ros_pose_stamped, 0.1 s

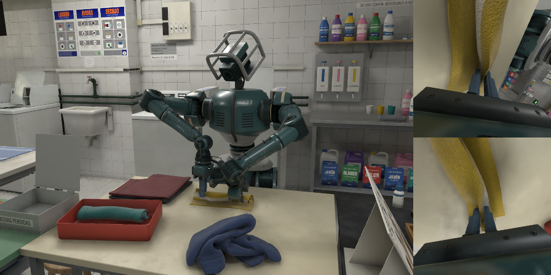R 407 -63 853, 9 0 -100, 100 -1 9, 11. L 398 89 852, -68 -1 -73, -73 -1 68, 10. Base. Camera 1731 385 1397, -93 -30 -22, -30 95 -2
right_pose: {position: {x: 0.4065, y: -0.0632, z: 0.8531}, orientation: {x: 0.711, y: 0.701, z: 0.030, w: 0.032}}
right_gripper: {position: 0.0106}
left_pose: {position: {x: 0.3982, y: 0.0889, z: 0.8517}, orientation: {x: 0.663, y: -0.654, z: -0.258, w: 0.259}}
left_gripper: {position: 0.0096}
base: {forward: 0.0000, left: 0.0000, turn_left: 0.000}

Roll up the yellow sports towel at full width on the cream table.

right_pose: {position: {x: 0.4046, y: -0.0641, z: 0.8546}, orientation: {x: 0.712, y: 0.701, z: -0.022, w: -0.017}}
right_gripper: {position: 0.0055}
left_pose: {position: {x: 0.3979, y: 0.0892, z: 0.8511}, orientation: {x: 0.663, y: -0.654, z: -0.259, w: 0.258}}
left_gripper: {position: 0.0067}
base: {forward: -0.0001, left: 0.0001, turn_left: 0.000}
